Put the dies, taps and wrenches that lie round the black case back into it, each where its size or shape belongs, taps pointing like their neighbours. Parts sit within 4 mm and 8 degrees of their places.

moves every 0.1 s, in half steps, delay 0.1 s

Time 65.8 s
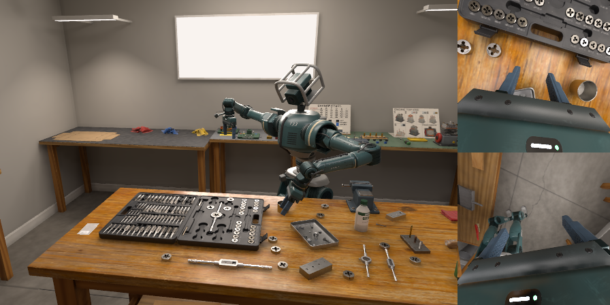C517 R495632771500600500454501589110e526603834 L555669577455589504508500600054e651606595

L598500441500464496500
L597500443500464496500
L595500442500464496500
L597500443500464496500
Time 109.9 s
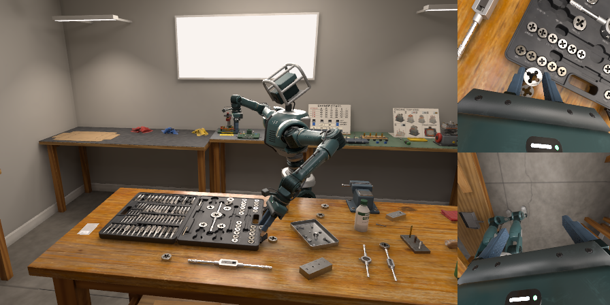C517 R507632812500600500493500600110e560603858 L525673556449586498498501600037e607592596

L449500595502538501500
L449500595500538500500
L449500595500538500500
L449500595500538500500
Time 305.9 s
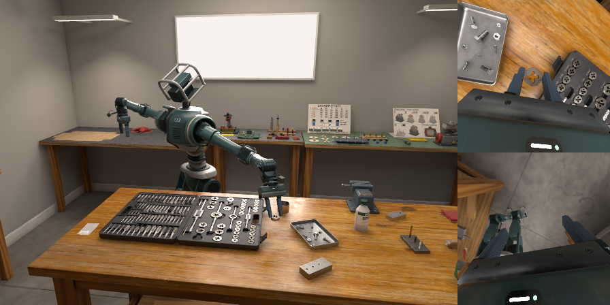C517 R319632792500600500443501582110e341603858 L538667560512585449403500477036e515631660

B506492453
B504494466
B503497482
hold
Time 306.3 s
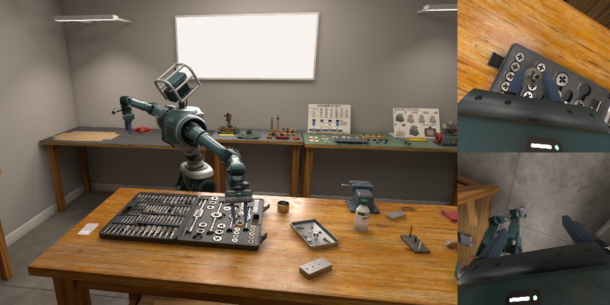C517 R320633810500600499456501590110e352603872 L503667549505585448400501492036e495631651

hold
hold
hold
hold
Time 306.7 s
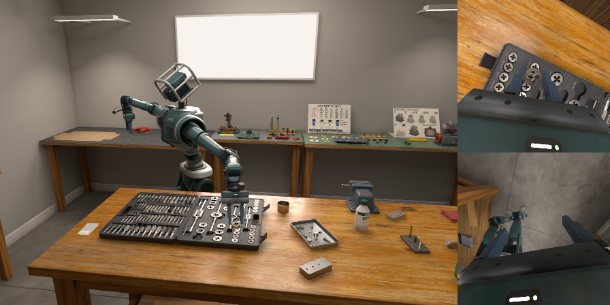C517 R321632810500600500457500590110e353603873 L501667548504585448400500493036e494631650

hold
hold
L496490500
L487482500
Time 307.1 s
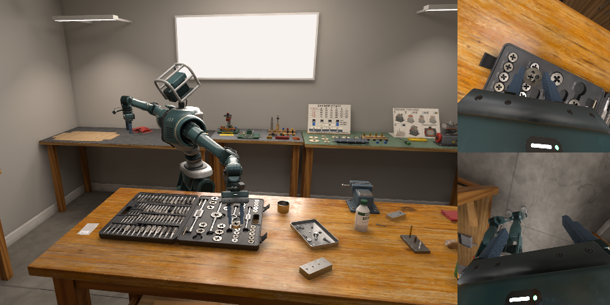C517 R320632810500600500457500590110e353603873 L501667548504585448400500492036e494631650

L466482501500504500500
L444488501500508500500
L422492500500518500500
L409494500500528500500
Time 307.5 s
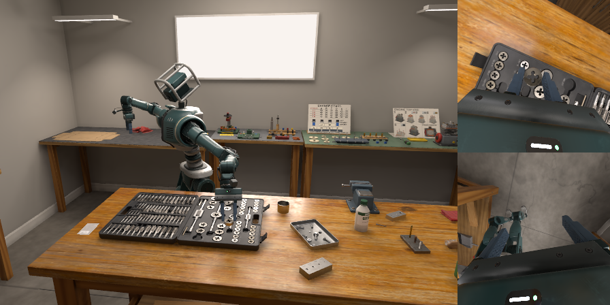C517 R320632810500600500457500590110e353603873 L492663548502585448400500497036e494631650

L402498499500534500500
L405504498501534503500
L416514499501532503500
L428522500499528502500
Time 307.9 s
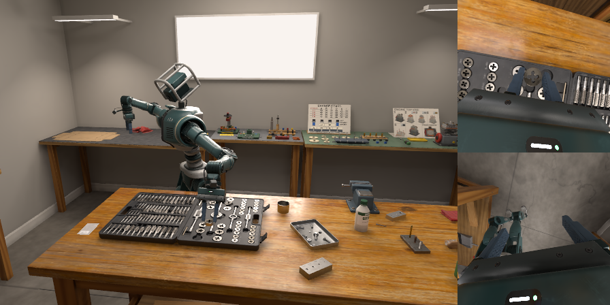C517 R320632810500600500457500590110e353603873 L471664547489585449402500521036e492631648

L446530500500524500500
L464538500500520500500
L482540500500514500500
L493536501499510502500
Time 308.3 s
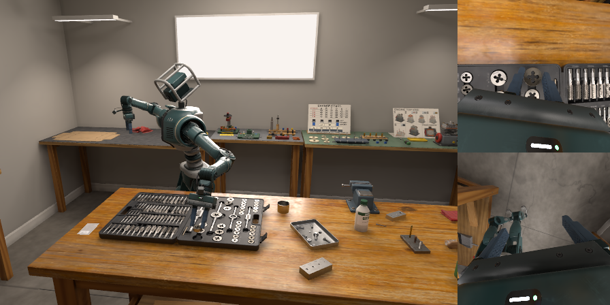C517 R320632810500600500457500590110e353603873 L461671547481586452407500538036e489631646

L499524502
L502516501
hold
L500502500
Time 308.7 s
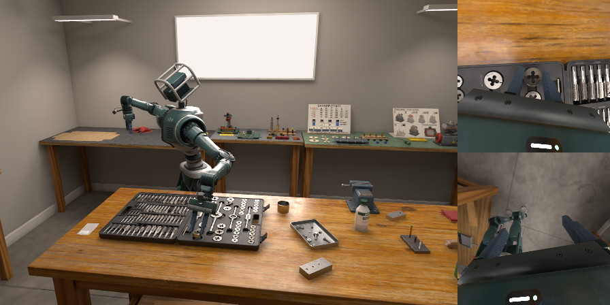C517 R320632810500600500457500590110e353603873 L460676547478585452409500541036e489633647

hold
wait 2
L501504498
L503508499
L503512499
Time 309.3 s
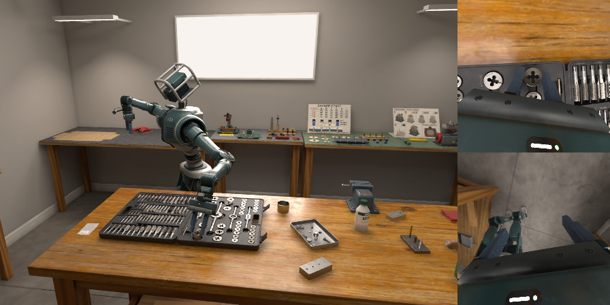C517 R320632810500600500457500590110e353603873 L461677547479585452409500541036e489633646

L500512500
L500508500
L500502500
hold
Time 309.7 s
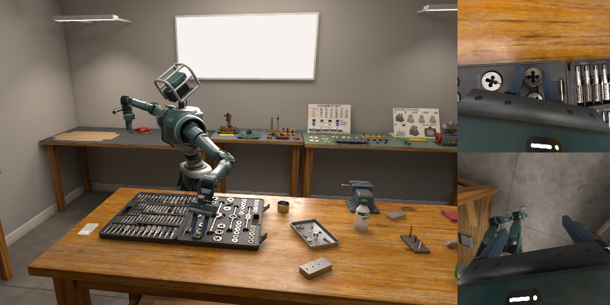C517 R320632810500600500457500590110e353603873 L461679547478585452409500541036e488634646

hold
L500504500
L500508500500500500510
L500506500500500500509
hold
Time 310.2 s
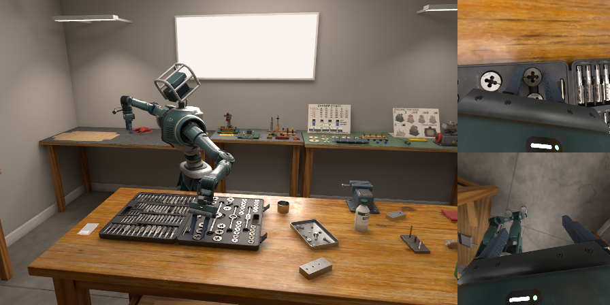C517 R320632810500600500457500590110e353603873 L461680547478585452409500541045e488634646

hold
L500498500
L500492500
L500482500
L500470500
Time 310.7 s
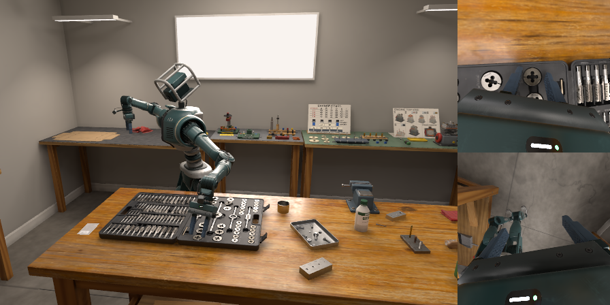C517 R320632810500600500457500590110e353603873 L461678547478585452409500541045e488634646

L500462500
L500466500
L500478500
L500490500
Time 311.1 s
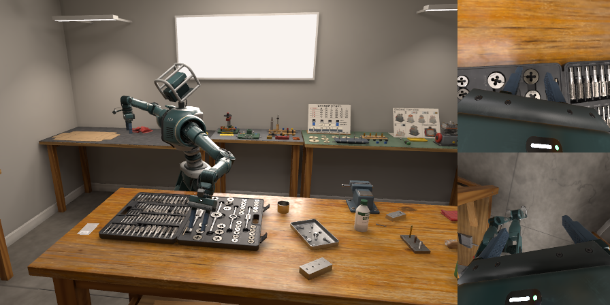C517 R320632810500600500457500590110e353603873 L461672547478585452409500541045e489632646

hold
hold
B500500501
B501496508
B504490521
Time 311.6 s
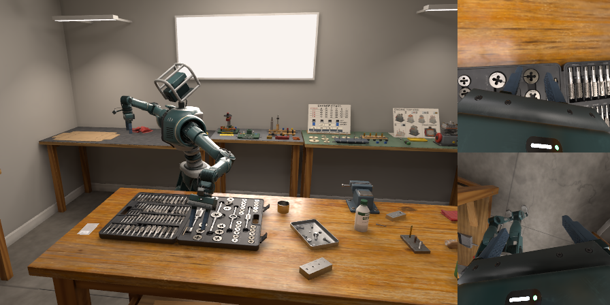C517 R320632810500600500456500590110e353603873 L461671547479585452408500540045e489632646

B508483537
B511477551
B512472561
B514470567
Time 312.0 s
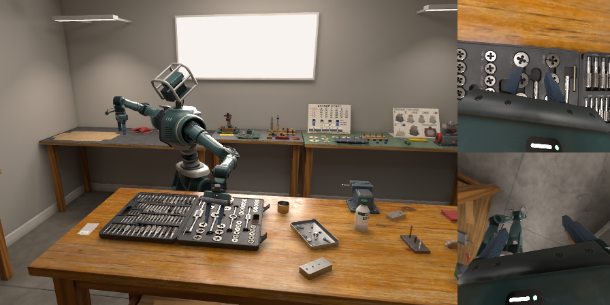C517 R308632802500600500446500584110e336603869 L480671558485585450404500529045e495632657

B515468571
B515468571
B514470567
B513474559
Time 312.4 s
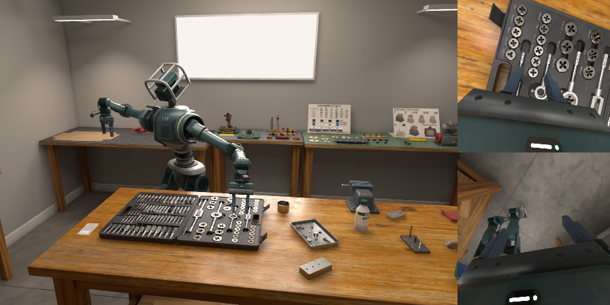C517 R287633783501600500427501569110e296603852 L512671586497585448400500505045e504632689

B510478549
B507484535
B504491520
hold
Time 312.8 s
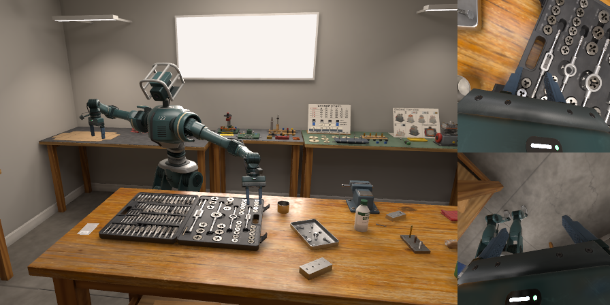C517 R280633772501600500420501560110e281603843 L524671602503585448400500494045e505632702

hold
hold
hold
hold
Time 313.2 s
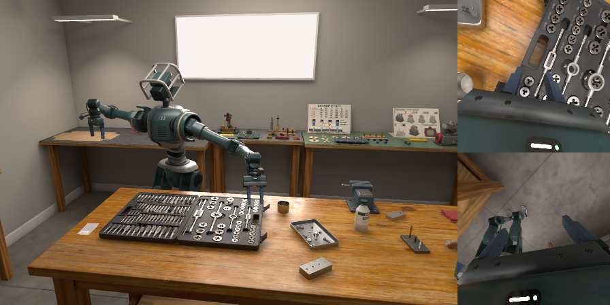C517 R280632772500600500420500560110e280603842 L525671602503585448400500494045e505632703

hold
hold
L497492505500500500483
L494484513501504498500
L489484522503512499500
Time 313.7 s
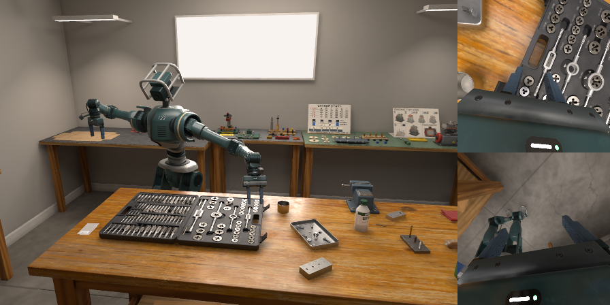C517 R280632772500600500420500560110e280603842 L525671602503585448400500494045e505632703

L486490529504522500500
L483494534504530500500
L481496538504534500500
L481498539504536500500
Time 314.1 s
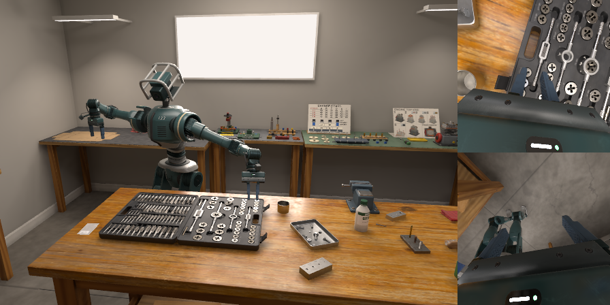C517 R280632772500600500420500560110e280603842 L522668608496587450400500509028e506633707

L481498539507538499500
L481498539507538499500
L481500539505538498500
L481502539505538498500
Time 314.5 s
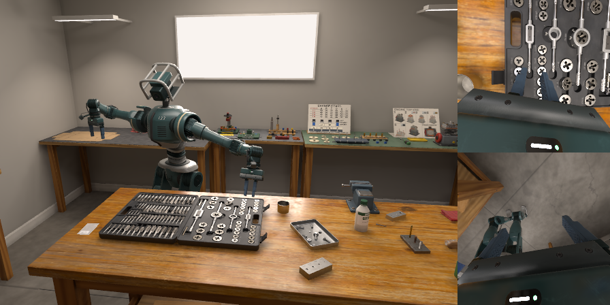C517 R280632772500600500420500560110e280603842 L518667617484589457407500536028e507634711

L481500538506538496500
L481500538506538496500e497510505
L481500539504538495500e496516505
L481500539504538495500e498510508
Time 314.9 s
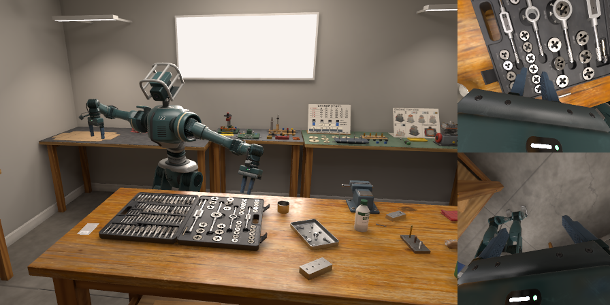C517 R280632772500600500420500560110e280603842 L514668625475591467421500561028e507634714

L481500538504536495500
L481500538504536495500
L481500539504538495500
L482502540504538495500
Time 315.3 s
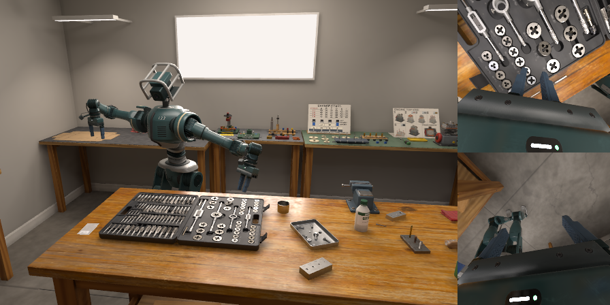C517 R280632772500600500420500560110e280603842 L509668635470593479444501583028e508636717

L482502540503538495500
L481502539503538495500
L481504538503536495500
L481508538503536495500
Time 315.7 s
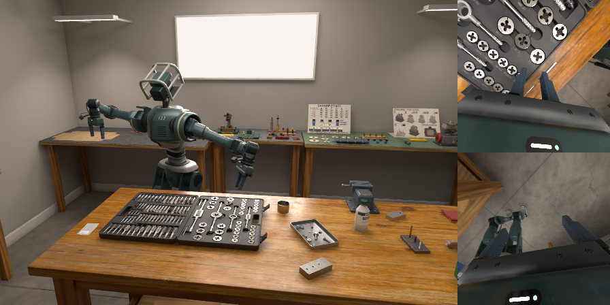C517 R280632772500600500420500560110e280603842 L505668643470595489467500594028e508635720

L482512536500536496500
L484514532500534496500
L489518528500530496500
L490520520500526496500
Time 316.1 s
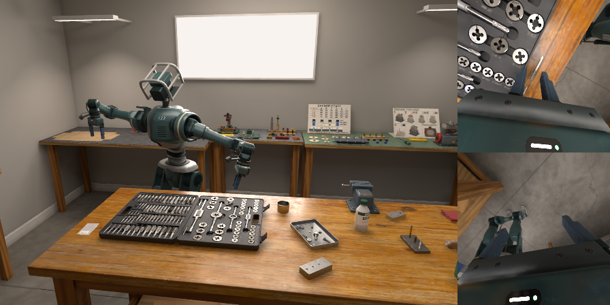C517 R280632772500600500420500560110e280603842 L501670650472596498493500600028e509636724

L493522514502522496500
L496522509502518496500
L498522504499514497500
L500518500498508499500
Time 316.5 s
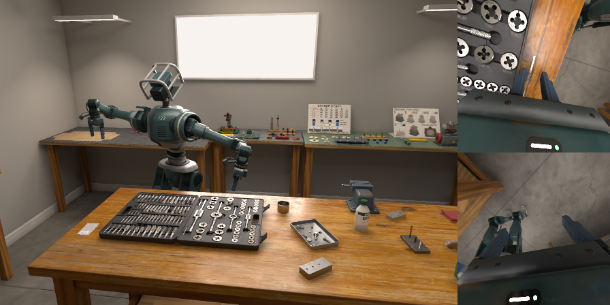C517 R280632772500600500420500560110e280603842 L500675654475597503511500599028e509636726

L500516500500504500500
L500510500
hold
hold
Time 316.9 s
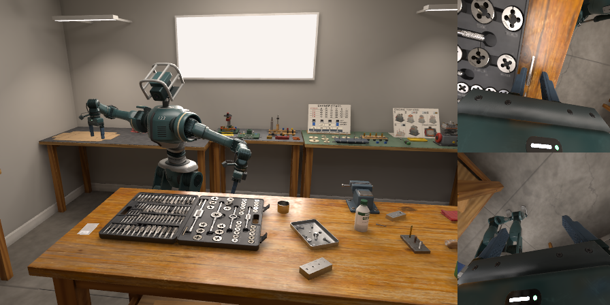C517 R280632772500600500420500560110e280603842 L500678654476597504515500599028e509636726

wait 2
L493512496501498498495
L487524496501496498500
L489524495501496498500
L496520498
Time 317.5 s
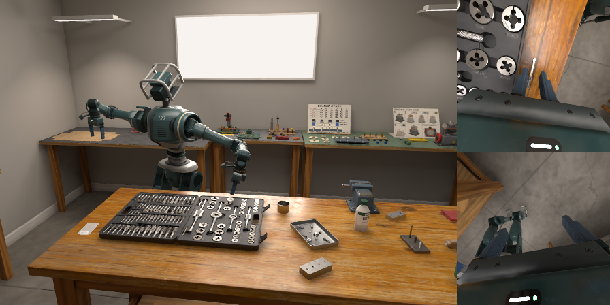C517 R280632772500600500420500560110e280603842 L498682653476597504513499599023e508637726

L500518500
L500518500
L500518500
L500518500
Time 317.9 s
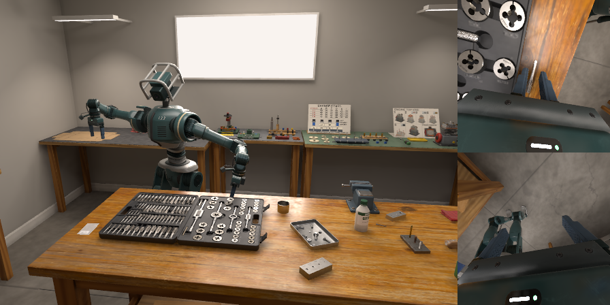C517 R280632772500600500420500560110e280603842 L498685653477597504513499599023e508638726

hold
hold
L500500500500500500477
hold
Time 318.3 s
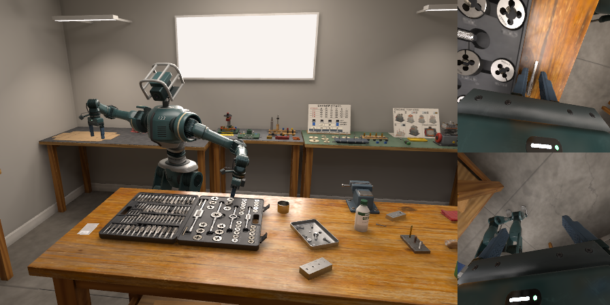C517 R280632772500600500420500560110e280603842 L498687653477597504512499599023e508638726

hold
hold
hold
hold
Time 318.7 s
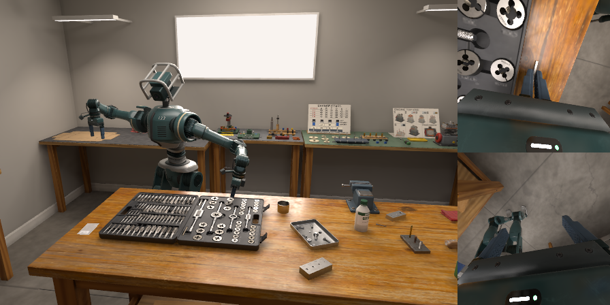C517 R280632772500600500420500560110e280603842 L498687653477597504512499599005e508638726

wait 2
L500488500
L498472499497502501500
L491456496497508501500
L482448491500514500500
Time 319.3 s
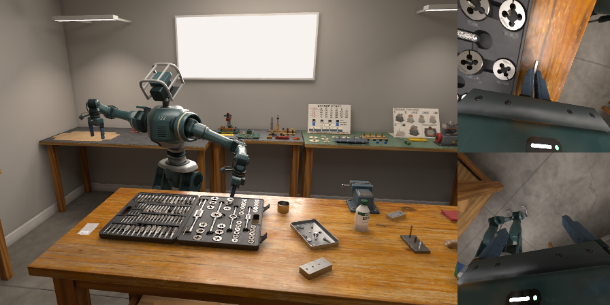C517 R280632772500600500420500560110e280603842 L497683653476597503514500599005e508637725

L468454484502524501500
L453466477501532503500
L443478472501536503500
L439486470501538503500
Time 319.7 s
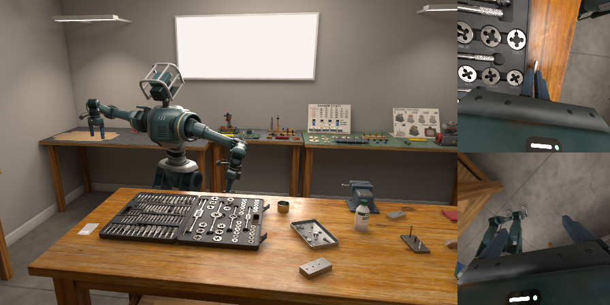C517 R280632772500600500420500560110e280603842 L491675650477597507530500596005e509634719

L439492470501538503500
L439496470501536503500
L439500470501536503500
L439500470501538503500
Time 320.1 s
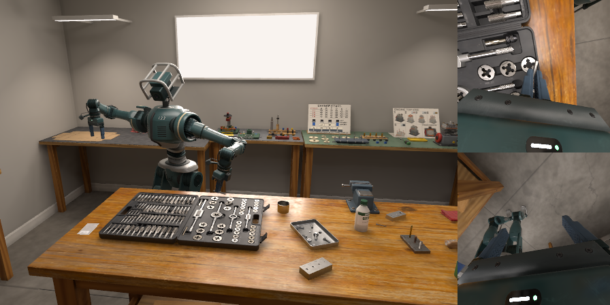C517 R280632772500600500420500560110e280603842 L476673642479596516558499581005e506627704

L439498470501538503500
L439498470501538503500
L439500470501536503500
L439500470501536503500
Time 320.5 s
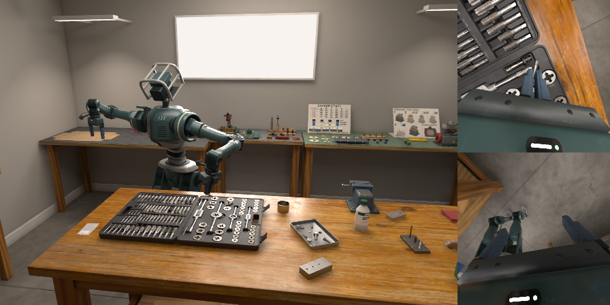C517 R280632772500600500420500560110e280603842 L464673636482596522577500564005e503620693

L440498468501536503500
L440498468502536501500
L440498468502536501500
L440498468502538501500e419428438
